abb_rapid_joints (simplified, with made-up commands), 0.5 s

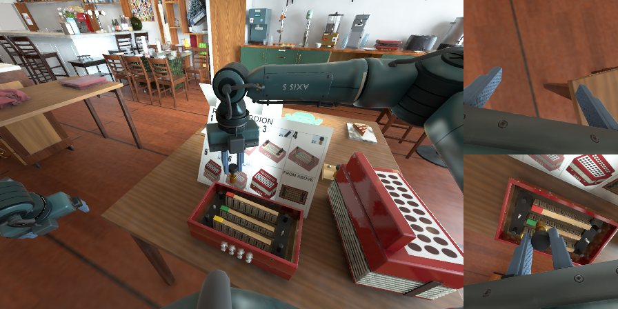R joints 108 19 -99 93 -73 86 65, 445 -33 221, -1 -1 -100, 13 -99 1, 24. L joints 93 86 -112 119 -130 67 83, 417 454 79, 38 30 -87, 61 -79 -1, 107. Torso joints 342. Base. Head -4 38. Camera 115 -6 522, 78 -6 -62, -7 -100 0
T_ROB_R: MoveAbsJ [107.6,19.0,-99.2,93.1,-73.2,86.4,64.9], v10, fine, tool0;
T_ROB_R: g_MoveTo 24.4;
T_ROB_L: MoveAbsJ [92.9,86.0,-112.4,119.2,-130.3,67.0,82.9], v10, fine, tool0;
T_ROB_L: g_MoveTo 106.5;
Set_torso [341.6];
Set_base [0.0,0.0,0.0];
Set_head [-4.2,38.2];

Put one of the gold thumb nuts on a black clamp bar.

T_ROB_R: MoveAbsJ [101.4,9.6,-102.4,91.2,-78.5,79.7,72.1], v200, fine, tool0;
T_ROB_R: g_MoveTo 0.0;
